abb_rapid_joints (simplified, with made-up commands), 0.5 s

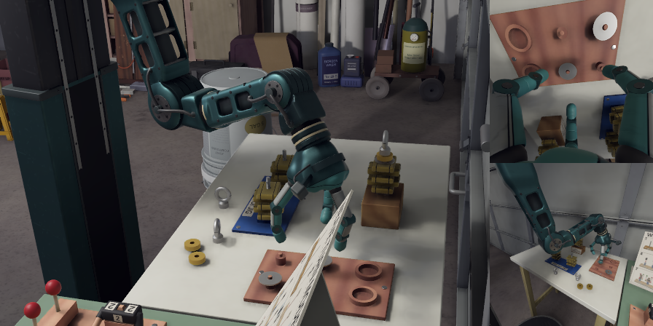R joints 10 13 100 -9 -74 -166, 505 -87 74, 0 1 -100, -92 40 1, 85, tips 0 -50 153, 55 32 153, -34 20 147. Torso joints 729. Base. Camera 904 -974 647, -47 78 -42, 87 50 -5
MoveAbsJ [9.6,12.8,99.5,-8.9,-73.7,-166.3], v10, fine, tool0;
g_MoveTo 85.1;
Set_thumb [0.0,-50.1,152.9];
Set_index [54.7,31.6,152.8];
Set_middle [-34.1,19.7,146.8];
Set_torso [729.0];
Set_base [0.0,0.0,0.0];

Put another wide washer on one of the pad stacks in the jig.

MoveAbsJ [10.8,13.8,95.4,-8.3,-70.0,-167.2], v40, fine, tool0;
g_MoveTo 66.7;
Set_thumb [0.0,-33.1,142.3];
Set_index [52.7,30.6,152.8];
Set_middle [-27.4,15.7,136.3];
